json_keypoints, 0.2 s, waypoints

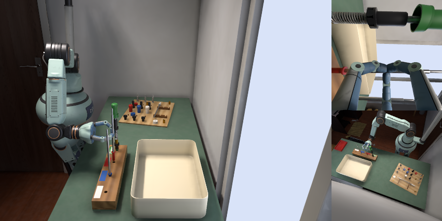R 335 -501 200, 100 2 -2, 3 -48 88, 2, tips 0 -7 132, 5 3 132, -13 7 132. Base. Camera 528 -1519 776, 3 91 -41, 100 -2 3
{"arm": {"points": [214.8, -503.2, 202.3, 334.4, -495.8, 190.0, 335.0, -506.5, 209.5], "thumb": [0.0, -6.5, 131.8], "index": [5.1, 2.8, 132.3], "middle": [-13.4, 7.0, 131.8]}, "base": [0.0, 0.0, 0.000]}

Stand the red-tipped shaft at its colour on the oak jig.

{"arm": {"points": [214.7, -502.0, 197.6, 334.3, -495.3, 186.0, 334.9, -504.9, 203.5], "thumb": [0.0, 2.2, 125.2], "index": [-6.9, -4.1, 122.2], "middle": [-1.2, 0.1, 123.7]}}
